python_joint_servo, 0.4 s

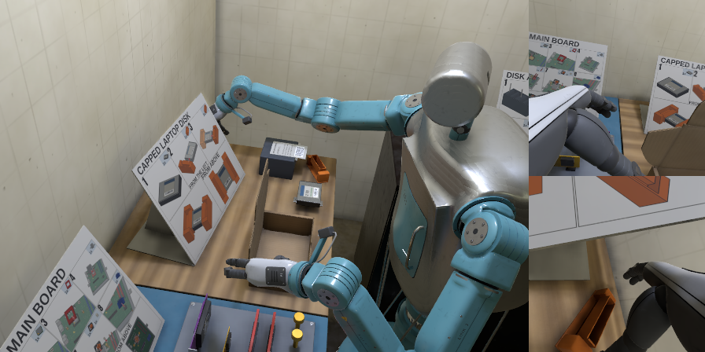R joints 66 39 -24 58 44 -64 -31, 689 -478 70, 11 -32 -94, 94 34 0, 96, tips 15 -31 112, 21 123 113, 4 124 113. L joints 36 31 1 122 59 -81 54, 532 193 192, 10 -77 -63, -99 -12 -1, 96, tips 15 12 123, 21 -106 124, 4 -106 125. Torso joints 225. Base. Camera 595 897 939, -7 -80 -59, -100 3 7
right.servo_j([1.154, 0.689, -0.414, 1.008, 0.766, -1.123, -0.550])
right.gripper.move(0.096)
right.move_thumb(0.015, -0.031, 0.112)
right.move_index(0.021, 0.123, 0.113)
right.move_middle(0.004, 0.124, 0.113)
left.servo_j([0.627, 0.549, 0.023, 2.133, 1.038, -1.422, 0.950])
left.gripper.move(0.096)
left.move_thumb(0.015, 0.012, 0.123)
left.move_index(0.021, -0.106, 0.124)
left.move_middle(0.004, -0.106, 0.125)
torso.move(0.225)
base.move(0.000, 0.000, 0.000)

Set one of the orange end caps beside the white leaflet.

right.servo_j([1.112, 0.661, -0.409, 0.912, 0.775, -1.015, -0.608])
right.move_thumb(0.015, -0.026, 0.115)
right.move_index(0.021, 0.113, 0.120)
right.move_middle(0.004, 0.115, 0.120)
